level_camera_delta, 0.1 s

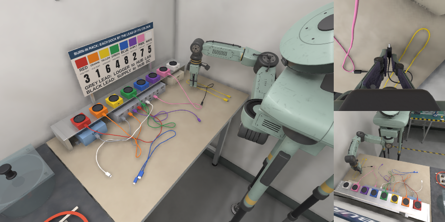R 167 676 1009, 0 100 0, 33 0 95, 10. Base. Camera 1582, 0 67 74, 100 1 0

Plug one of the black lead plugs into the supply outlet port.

R488505518501518501490
